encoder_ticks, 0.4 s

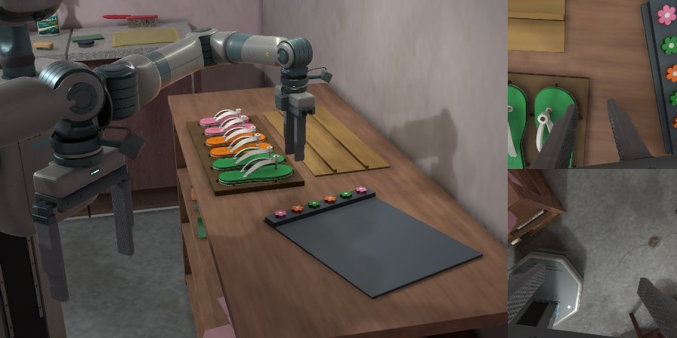R joints 120 56 -96 120 -66 98 -116, 474 -291 250, 0 0 -100, 0 -100 0, 128. L joints 88 99 -81 121 -86 96 -104, 358 575 100, -1 0 -100, 81 -58 0, 41. Torso joints 623. Base. Camera 1111 -925 753, -47 80 -38, 87 49 -3
3415,2688,954,3410,1297,3165,732,128,3046,3178,1126,3420,1070,3137,864,41,623,0,0,2048

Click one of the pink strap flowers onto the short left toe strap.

3415,2688,955,3411,1298,3165,733,128,3020,3002,1151,3219,1036,3145,891,41,623,0,0,2048
